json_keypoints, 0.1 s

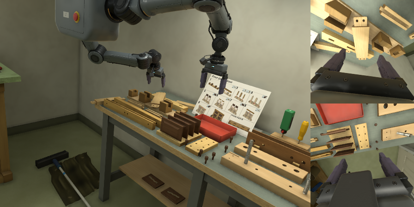R 366 -499 1120, 0 0 -100, 0 -100 0, 94. L 531 14 979, 39 15 -91, -37 93 0, 90. Base. Camera -699 -1135 1452, 69 64 -34, 70 -70 12
{"right": {"points": [366.0, -499.0, 1239.9, 366.1, -442.0, 1119.9, 366.0, -556.0, 1120.0]}, "left": {"points": [483.3, -4.4, 1087.9, 510.3, 65.2, 979.1, 551.0, -37.0, 979.4]}, "base": [0.0, 0.0, 0.000]}

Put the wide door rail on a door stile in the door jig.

{"right": {"points": [366.0, -499.3, 1240.0, 366.0, -442.3, 1120.0, 365.9, -556.3, 1120.1]}, "left": {"points": [507.3, 5.2, 1056.3, 540.3, 79.9, 952.6, 590.4, -18.0, 956.4]}, "base": [-0.1, 0.0, 0.000]}
